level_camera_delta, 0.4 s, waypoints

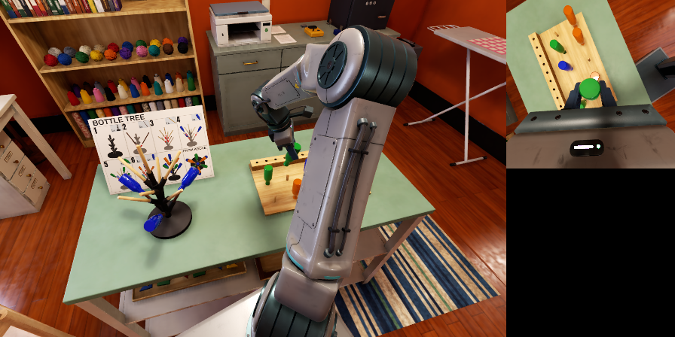R 131 536 604, 43 90 5, -7 9 -99, 32. Base. Head -28 46. Camera 789, 0 71 70, 100 0 0

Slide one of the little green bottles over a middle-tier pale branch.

R361483433506501516490 B500500500
